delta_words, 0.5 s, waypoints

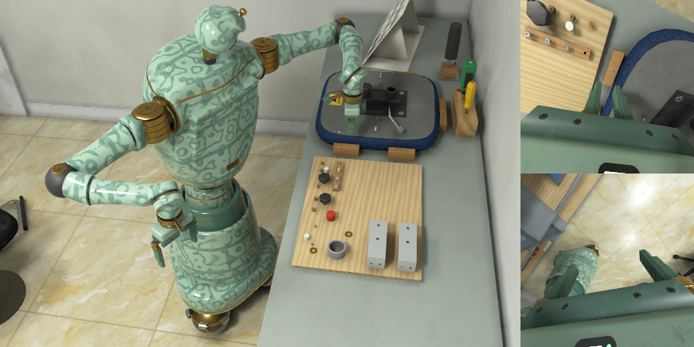R -309 1257 1120, -1 100 1, -69 0 -73, 110. L 233 1244 1623, 1 100 0, 11 0 99, 21. Base. Camera 1367, -4 66 75, 100 6 0

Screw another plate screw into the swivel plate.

R right 0 L left 56 down 51 near 129 tipnear 1 B500500500
